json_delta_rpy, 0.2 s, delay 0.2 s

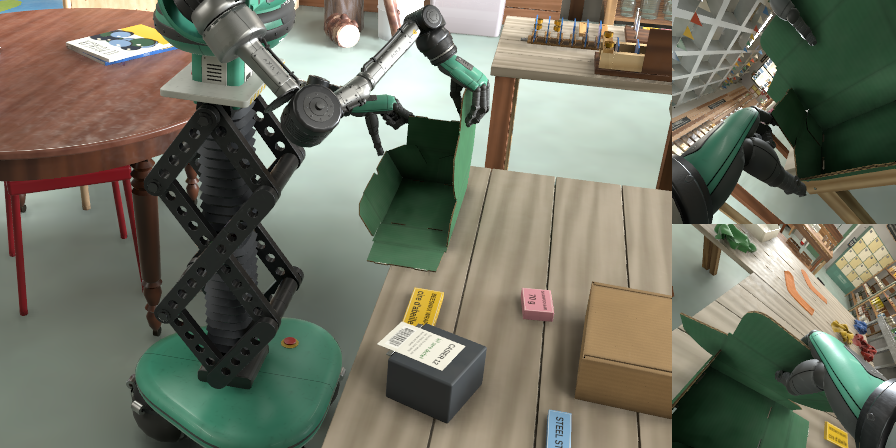R 495 -5 1012, 0 -2 -100, 100 -3 0, 0, tips 16 43 123, 20 54 125, 5 55 125, -12 54 121, -28 53 109. L 346 111 901, 55 16 -82, -79 -20 -58, 70, tips 15 11 123, 15 -104 124, 6 -43 74, -10 -40 66, -21 -39 60. Base. Camera 608 -1784 1710, -18 86 -48, 97 23 3

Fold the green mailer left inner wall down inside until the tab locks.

{"left": {"position": {"x": 15.9, "y": -2.1, "z": 0.2}, "rotation": {"roll": -0.1, "pitch": 0.7, "yaw": -1.6}}}
